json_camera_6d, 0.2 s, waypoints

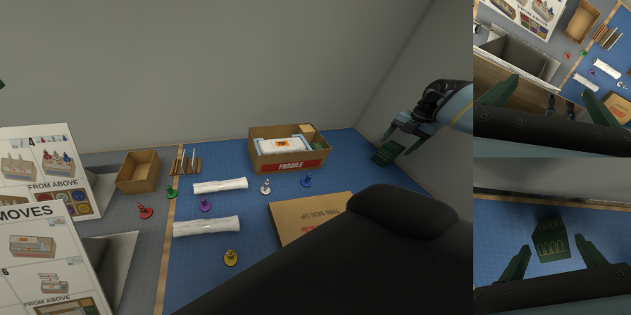R 623 -48 617, 0 70 72, 45 64 -62, 76. L -379 -83 188, 0 70 72, 90 -31 30, 110. Base. Head -26 46. Camera 504, 0 -70 -72
{"right": {"position": [0.623, -0.048, 0.617], "rotation": [0.893, -0.322, 0.313, 0.449, 0.639, -0.624], "gripper": 0.076}, "left": {"position": [-0.379, -0.083, 0.188], "rotation": [-0.436, -0.647, 0.626, 0.900, -0.313, 0.303], "gripper": 0.110}, "base": [0.000, 0.000, 0.000], "head": [-0.451, 0.800]}

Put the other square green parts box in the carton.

{"right": {"position": [0.623, -0.048, 0.617], "rotation": [0.893, -0.322, 0.313, 0.449, 0.639, -0.624], "gripper": 0.070}, "left": {"position": [-0.379, -0.083, 0.188], "rotation": [-0.436, -0.647, 0.626, 0.900, -0.313, 0.304], "gripper": 0.110}, "base": [0.000, 0.000, 0.000], "head": [-0.451, 0.800]}
